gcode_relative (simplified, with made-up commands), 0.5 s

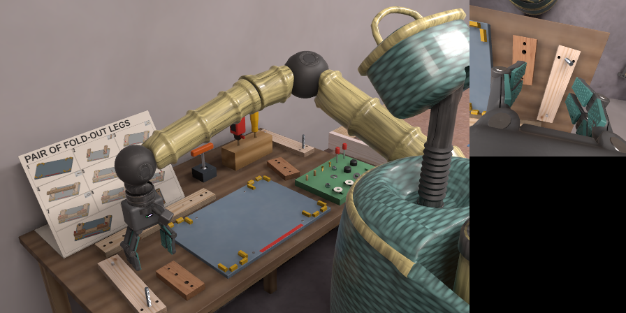R 512 352 133, -1 -1 -100, -8 100 -1, 78. Camera -418 644 862, 77 -44 -46, -52 -85 -5

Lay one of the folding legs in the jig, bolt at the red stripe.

G91 G1 X5.8 Y33.9 Z-53.5 A-0.1 B-0.3 C1.0 S77.9
